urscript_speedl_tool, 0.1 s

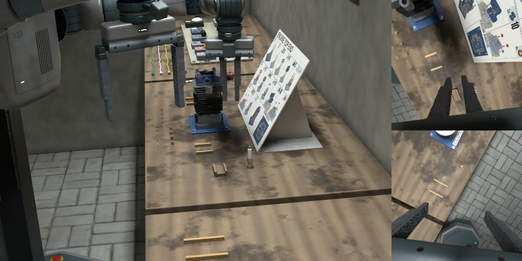R -117 386 1137, 0 100 0, -91 0 -41, 128. L 68 556 1693, -1 100 0, 99 1 -12, 22. Base. Camera 734, -2 36 93, 100 6 0

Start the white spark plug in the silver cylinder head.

speedl(in_tool([0.005, 0.002, 0.003, 0.00, 0.00, 0.00]), a=5) # right
rq_move(0) # right
speedl(in_tool([-0.194, 0.049, 0.116, -0.01, -0.03, -1.21]), a=5) # left
rq_move(211) # left
set_base([0.000, 0.000, 0.00])
